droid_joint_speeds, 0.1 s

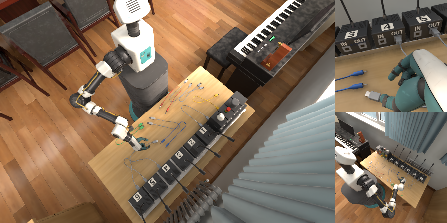R joints -26 61 115 39 -20 74, 432 -351 68, 31 64 -71, 90 -44 0, 17, tips 14 25 124, 15 69 126, 7 44 74, -10 40 66, -21 39 59. Torso joints 325. Base. Camera 660 -373 1199, -25 24 -94, 70 72 0

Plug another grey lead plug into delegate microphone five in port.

[0.05, -0.06, -0.02, 0.08, -0.04, -0.13, 0.83, 0.000, 0.000, 0.000, 0.000, 0.000, 0.000, 0.000, 0.000, 0.000, 0.000, 0.000, 0.000, 0.000, 0.000, 0.000, 0.000, 0.000, 0.000, 0.00]
